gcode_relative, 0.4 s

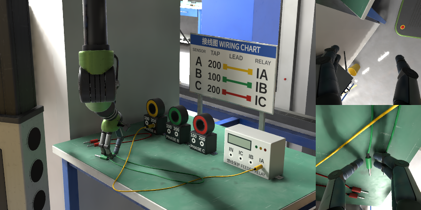R 352 -141 17, 0 1 -100, -97 25 0, 23, tips 0 -21 145, 12 20 146, -12 19 146. L 286 220 137, 40 0 -92, -92 0 -40, 126, tips 0 75 145, 12 -74 147, -12 -74 147. Base. Camera -1151 -805 681, 91 30 -28, 31 -95 0

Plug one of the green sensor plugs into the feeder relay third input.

T1 G91 G1 X0.0 Y0.0 Z0.0 A0.0 B0.0 C0.0 S8.9
T1 M100 (thumb) 0.0 3.3 0.0
T1 M100 (index) 0.0 -2.7 0.0
T1 M100 (middle) 0.0 -4.2 0.0
